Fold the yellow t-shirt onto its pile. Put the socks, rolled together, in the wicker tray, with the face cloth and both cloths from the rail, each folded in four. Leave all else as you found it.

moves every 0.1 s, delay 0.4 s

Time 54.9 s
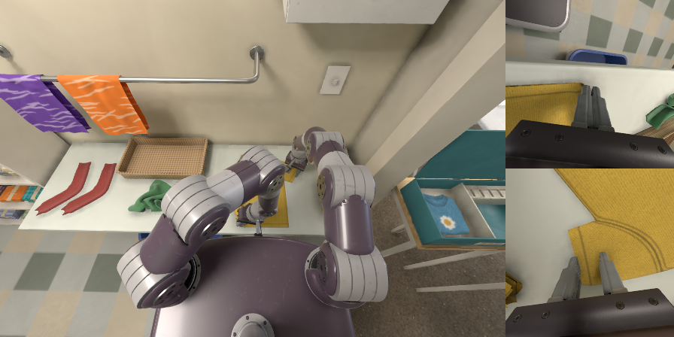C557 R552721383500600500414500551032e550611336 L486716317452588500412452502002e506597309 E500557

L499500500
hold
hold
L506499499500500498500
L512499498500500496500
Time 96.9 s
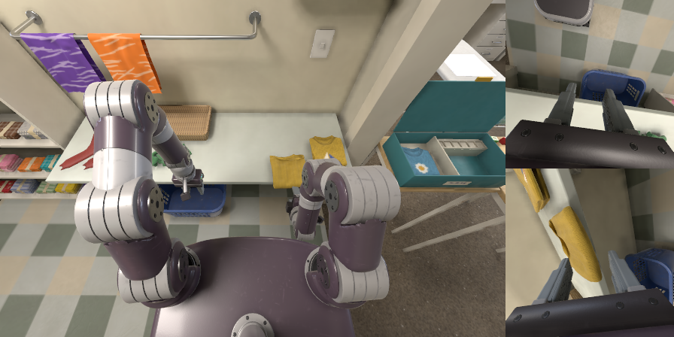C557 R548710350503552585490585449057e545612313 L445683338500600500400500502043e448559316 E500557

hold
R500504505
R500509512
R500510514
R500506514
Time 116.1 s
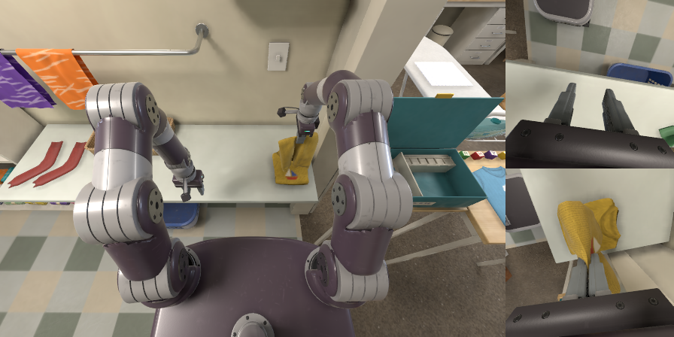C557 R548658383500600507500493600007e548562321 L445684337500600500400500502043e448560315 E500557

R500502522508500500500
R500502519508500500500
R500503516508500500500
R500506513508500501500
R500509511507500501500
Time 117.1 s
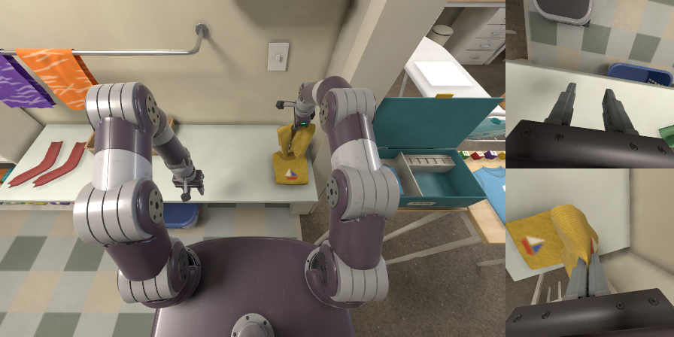C557 R548662406500595530500470595007e548572328 L445684337500600500400500502043e448560315 E500557

hold
hold
hold
hold
hold
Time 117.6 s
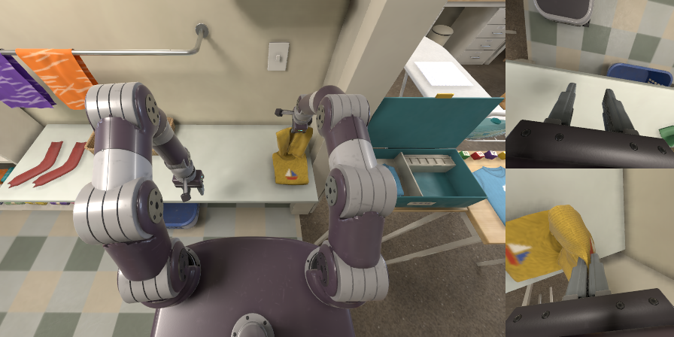C557 R548670409500592539500461592007e548577330 L445684337500600500400500502043e448560315 E500557

hold
hold
hold
R501489502502500500500
R502481505504500500500
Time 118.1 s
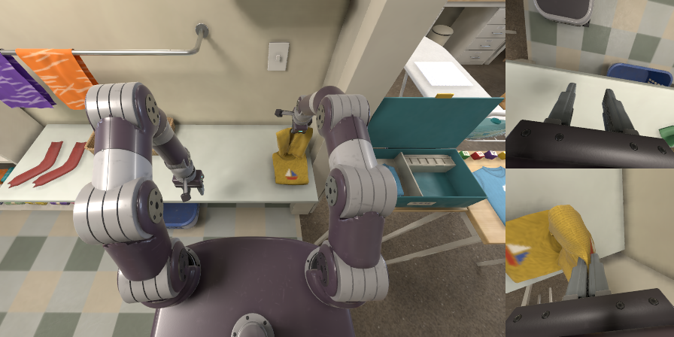C557 R548670409500592539500461592007e548577329 L445684337500600500400500502043e448560315 E500557

R503478507504500500500
R502482507504500500500
R502485509504500500500
R502490511504500500500
R503494514505500500500
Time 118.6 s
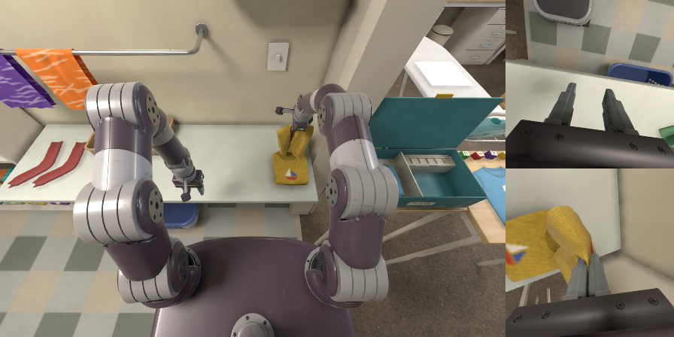C557 R548667410500591541500459591007e548575328 L445684337500600500400500502043e448560315 E500557

R503497517507500500500
R503499519507500500500
R502498520507500500500
R502499518507500500500
R501500514507500500500
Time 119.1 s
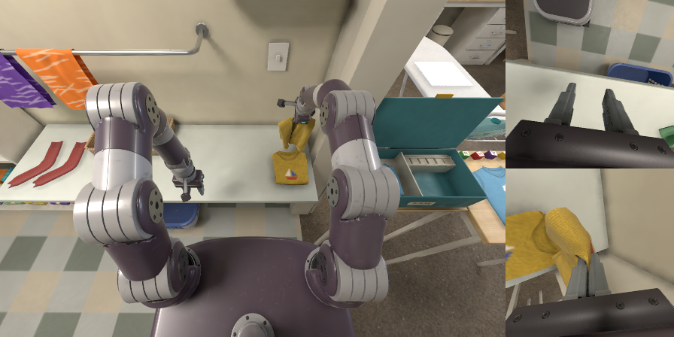C557 R549660416500588548500452588007e549574329 L445684337500600500400500502043e448560315 E500557

R501505507506500501500
R500511502504500501500
R500515500503500500500
R500517500503500500500
R500516497503500500500
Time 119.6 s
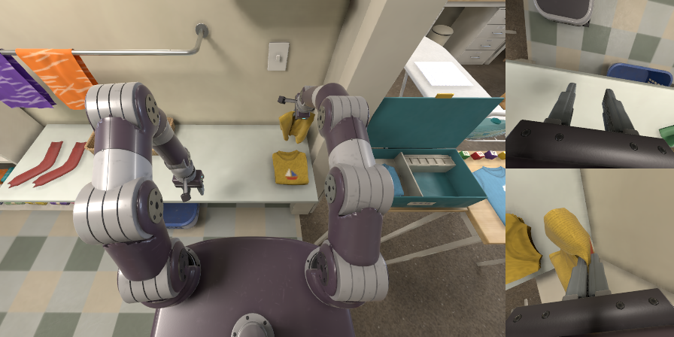C557 R551661426500582557500443582007e550579331 L445684337500600500400500502043e448560315 E500557

R500512493504500500500
R499509487504500500500
R499509482503500500500
R499508477503500500500
R499507473504500500500
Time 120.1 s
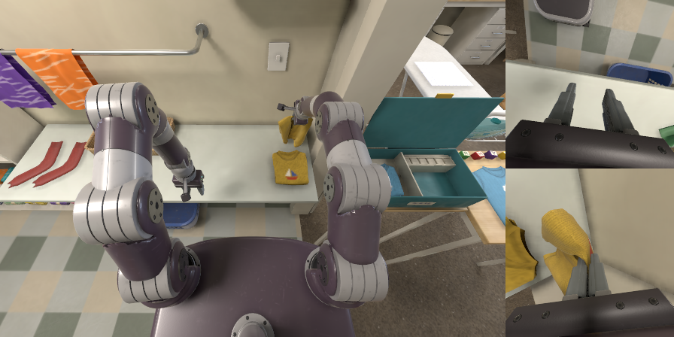C557 R551669427500579562500438579007e550584333 L445684337500600500400500502043e448560315 E500557

R499506468503499501500
R499505467503499501500
R500503478
Re500536462
R500500499e500538466
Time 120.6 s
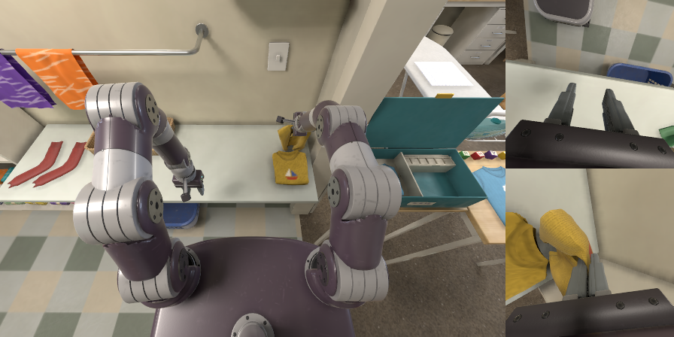C557 R550674417501575567500433575007e549583327 L445684337500600500400500502043e448560315 E500557

Re499538465
hold
hold
hold
hold
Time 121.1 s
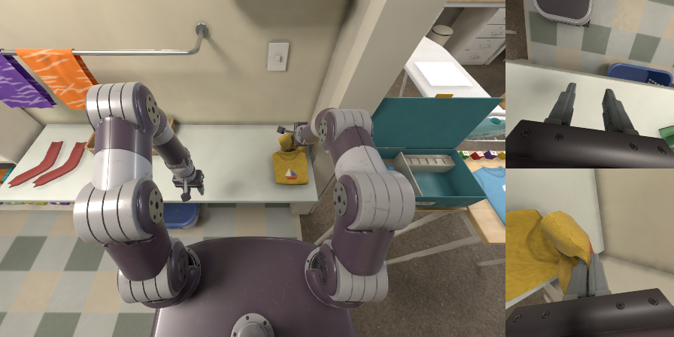C557 R550675409500573568500432573007e550581323 L445684337500600500400500502043e448560315 E500557

hold
hold
hold
hold
hold
hold
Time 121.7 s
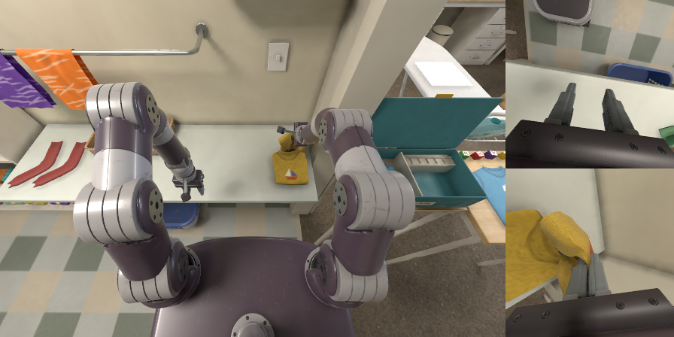C557 R550675409500573568500432573007e549580323 L445684337500600500400500502043e448560315 E500557

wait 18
R499505490502500500500
R499510481504500500500
R499512477505500500500
R499513477505500501500
R499513478505500501500
R499513478505500500500
R498513479505500500500
R498513479505500500500
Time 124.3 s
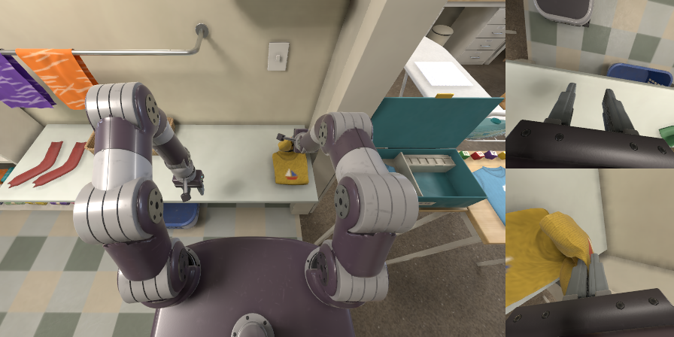C557 R550679403500570571499429570007e549581321 L445684337500600500400500502043e448560315 E500557

R499512479505500500500
R499512479505500500500
R499512480505500500500
R498511480505500500500
R498511481505500501500
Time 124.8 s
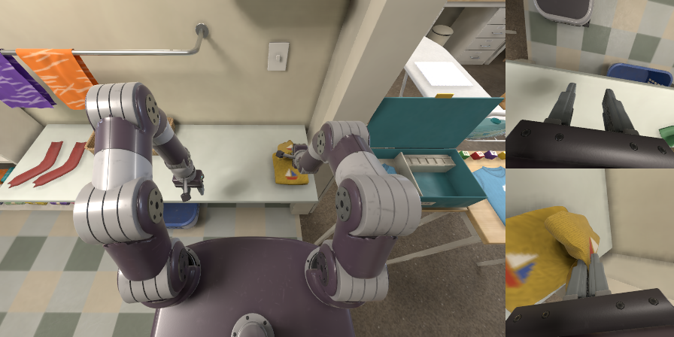C557 R549686392500564577500423564007e549586319 L445684337500600500400500502043e448560315 E500557

R499510482505500501500
R500506489
hold
R500500499
hold
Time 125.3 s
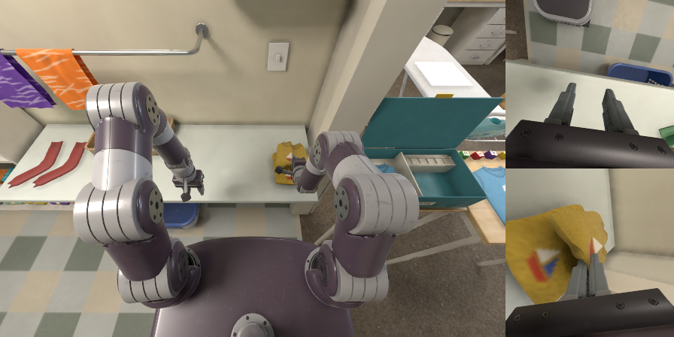C557 R548693382500557582500418557007e548592318 L445684337500600500400500502043e448560315 E500557

hold
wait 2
R499503493503500500500
R498507488506500500500
R498509486507500500500
R499509488507500500500
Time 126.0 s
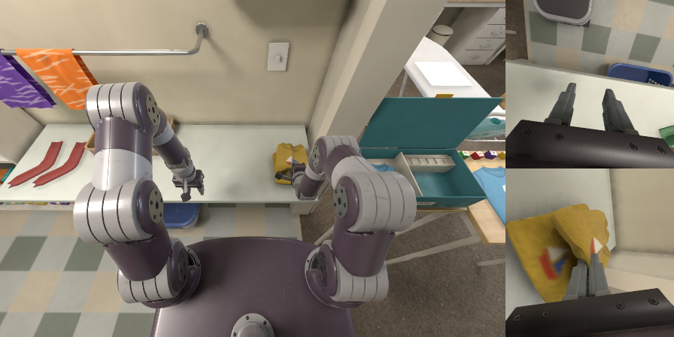C557 R548695379500555584500416555007e549595318 L445684337500600500400500502043e448560315 E500557

R499509490507500500500
R499510491507500500500
R499509492506500500500
R499509493506500500500
R499509493506500500500
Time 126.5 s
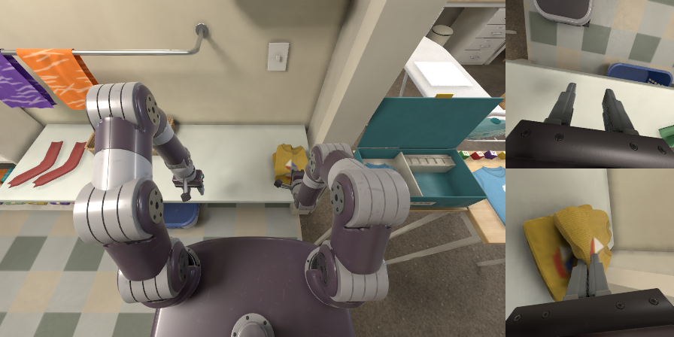C557 R548699374500547588500412547007e548602317 L445684337500600500400500502043e448560315 E500557

R500509494506500500500
R500509496506500500500
R500509497505500501500
R500506497503500501500
hold
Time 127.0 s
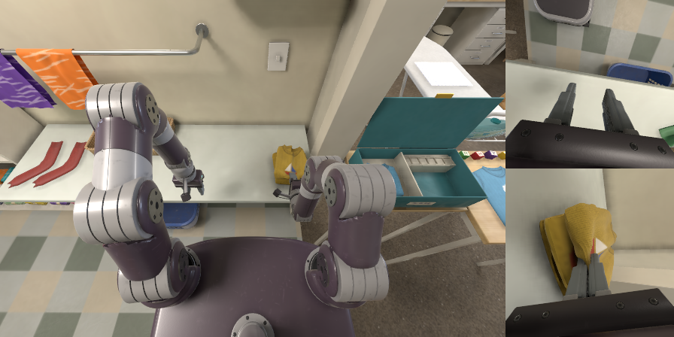C557 R547704371500537593500407537007e547614316 L445684337500600500400500502043e448560315 E500557

hold
hold
hold
R500498500499499500505
R500494501499499500513
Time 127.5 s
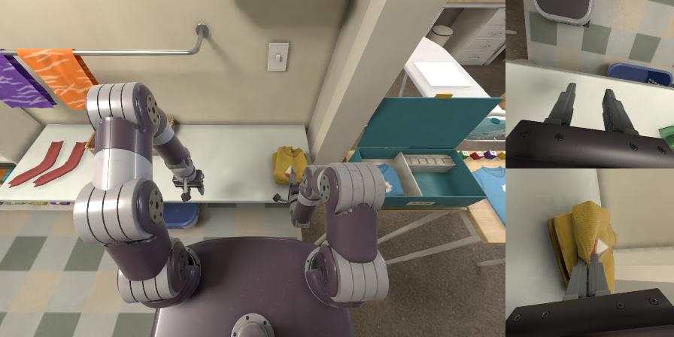C557 R547707370500529596500404529007e547621316 L445684338500600500400500502043e448561316 E500557

R500493502499500500500
R500494501499500500511
R500494501
R500497500
R500497498
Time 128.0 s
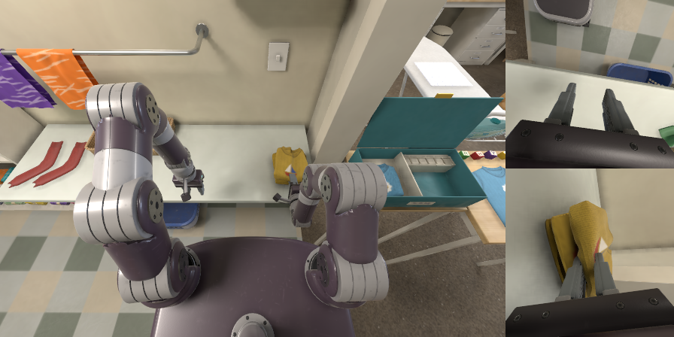C557 R547706370499530595500405530020e548620316 L445684338500600500400500502043e448560316 E500557

R500498496
R500498492
R500499488
R501499485
R501499483
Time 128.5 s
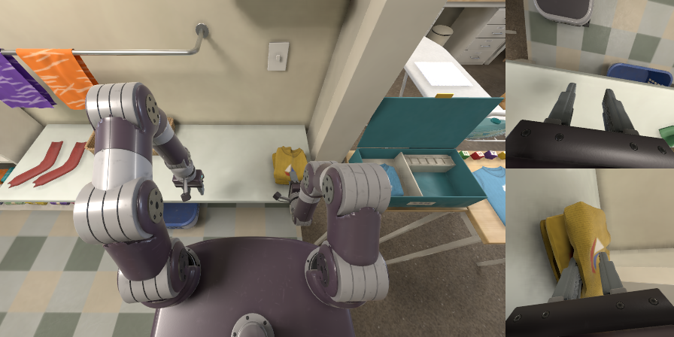C557 R547704370499531595500405531030e547617316 L445684337500600500400500502043e448560316 E500557

R500500481
R500500481e498504501
R500499488e499503504
hold
hold
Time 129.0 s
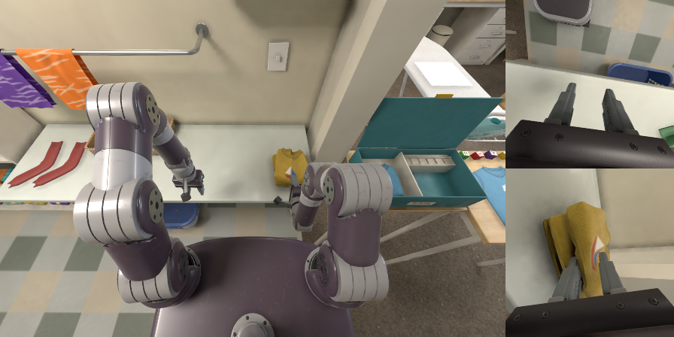C557 R547703364499531595499405531030e548617314 L445684337500600500400500502043e448560315 E500557

R500499499
R500498499
R500493499497499496500
R500487500494497492503
R500485500492495491500
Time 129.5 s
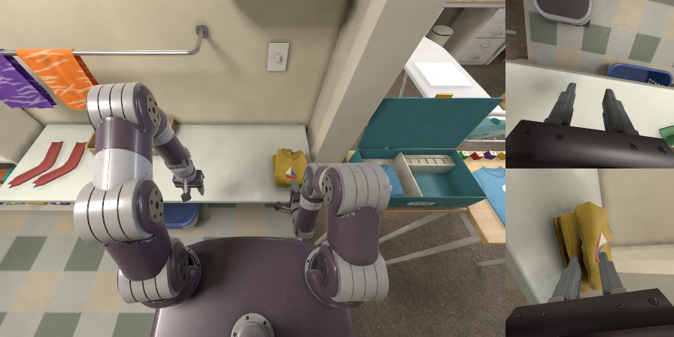C557 R547704359499531595499405531031e547618315 L445685337500600500400500502043e448561316 E500557

R500486501492495491500
R501486502492495490500
R500487503492495490503
R500489503492496490500
R500490504492495490500
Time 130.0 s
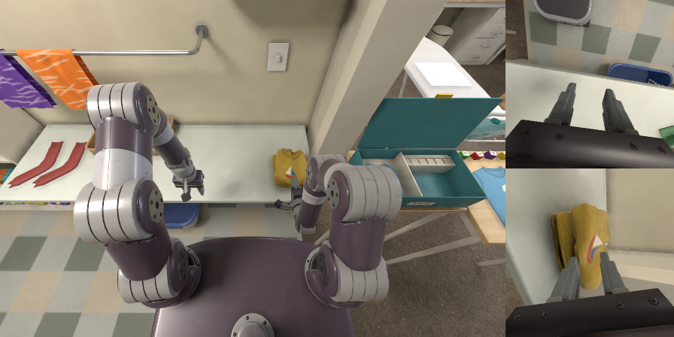C557 R547699359499540592488409539034e548610315 L445685337500600500400500502043e448561316 E500557

R500492506491493490500
R500493508491490489504
R500493510491488488500
R500493512490488488500
R500493514490488488500
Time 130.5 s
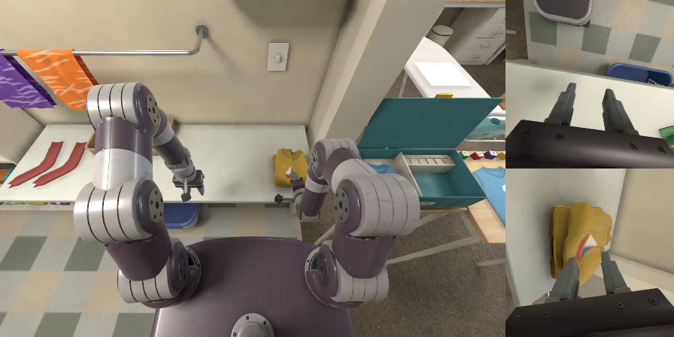C557 R547693362499553585468420550037e548595316 L445685338500600500400500502043e448561316 E500557

R500493516491488488504
R500494517490489488500
R501495518490489488500
R501495518490488488500
R501496518490488488504
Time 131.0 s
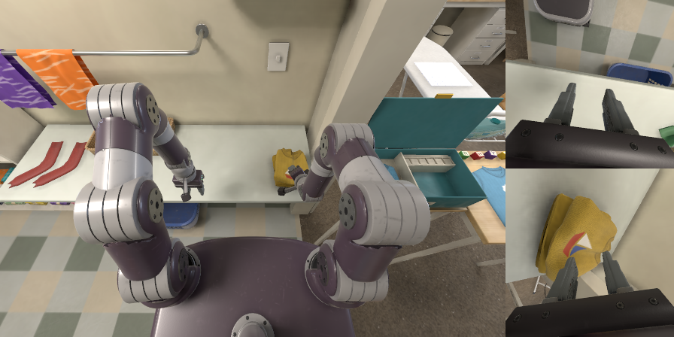C557 R547690368495568573441439553045e549583316 L445685337500600500400500502043e448561316 E500557

R501497517491489489500
R501499515491489489500
R500500514491488491500
R499500513491487493500
R500501513492487494500
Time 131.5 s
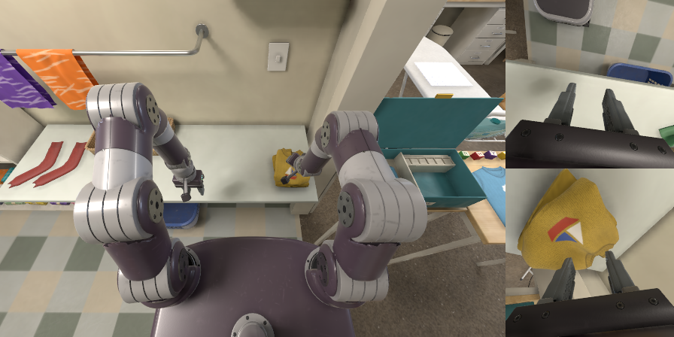C557 R547688378498581559419464547049e549577318 L445685337500600500400500502043e448561316 E500557

R501502512493488494503
R501502507495493496500
R501500502e501500506
Re501503497 Le500501500
hold
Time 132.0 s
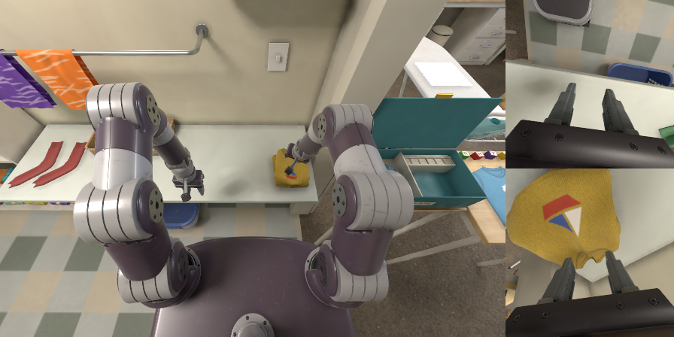C557 R547689386498589545406483530049e548577323 L445684337500600500400500502043e448561316 E500557

hold
hold
R500500500
R500499500501500500500
Re501502498
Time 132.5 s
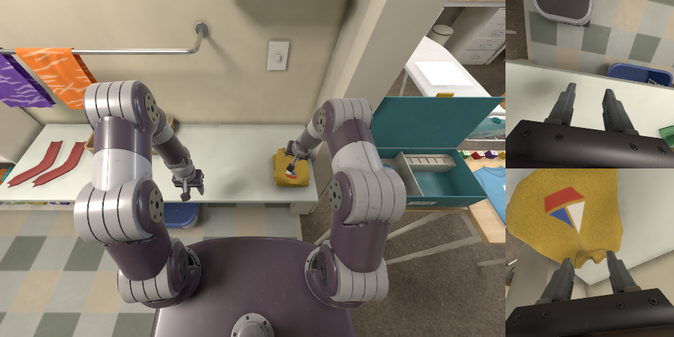C557 R547688387498591542405486527052e548576327 L445683337500600500400500502043e448560315 E500557

Re501501500
Re501500501
Re501501501
R500499500e501501500
R500499501500499500500e500501503
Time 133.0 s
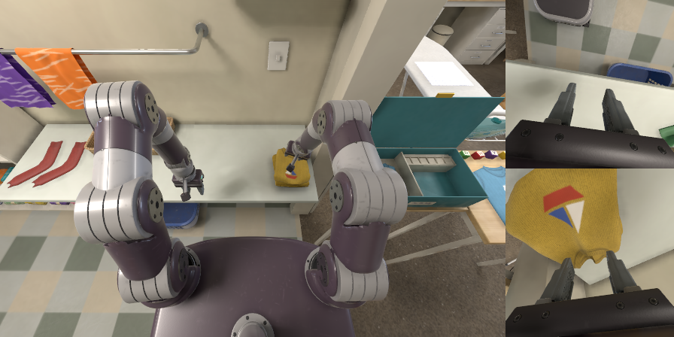C557 R547689387498590543405485527052e548577326 L445684337500600500400500502043e448560315 E500557

R500500503499497499500e500501506 Le500500501
R500501505497495498500
R500501507496495498500
R500502506497495498500
R499503504497493498500
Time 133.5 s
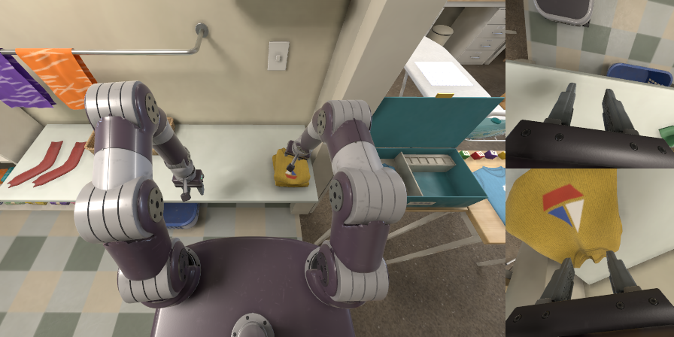C557 R547689388498591542405485526052e548578326 L445684337500600500400500502043e448560316 E500557

R499502504496492498500e501506505 Le500501500
R501501504497495498500e502507501
hold
hold
hold
